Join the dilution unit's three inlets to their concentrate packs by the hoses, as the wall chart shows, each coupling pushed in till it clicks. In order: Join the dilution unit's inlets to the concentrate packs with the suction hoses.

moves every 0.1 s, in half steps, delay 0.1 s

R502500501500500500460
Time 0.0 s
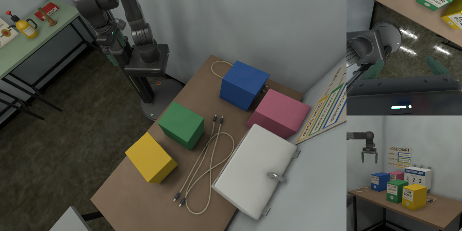C564 R417630384500600500485500401110e421563476

R512506497500496500460
R526516492499490497460
R544528485500484496500
R560538480501480494460
R573548472499476493460
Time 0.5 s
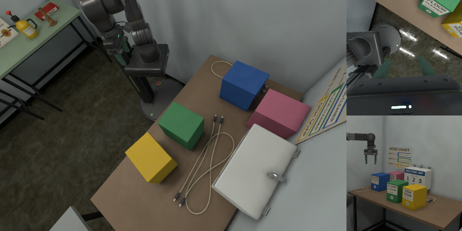C564 R424635382502600500494500400070e421563474

R579552469499472493500
R582554470500470491500
R583554468500470491500
R583554468502470492500
R582554470502470492500
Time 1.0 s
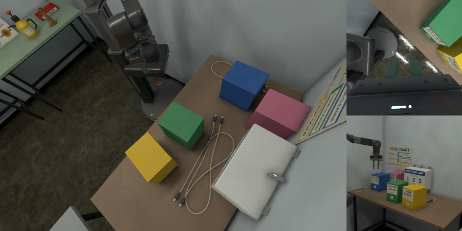C564 R446649373508600502521501402030e424563461

R584554471502472492500
R582552470502472492500
R582554470502470492500
R582554470501470494500
R582554470503472495500
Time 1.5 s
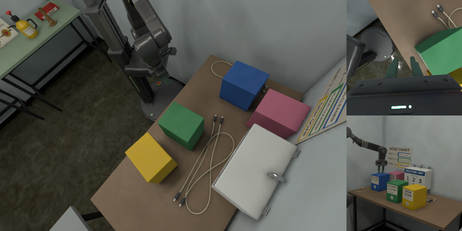C564 R468664365513599508547501412030e435566443

R582554470503472493500
R581554469503470493500
R580552471503470493500
R580552471503472495500
R580554471503472495500
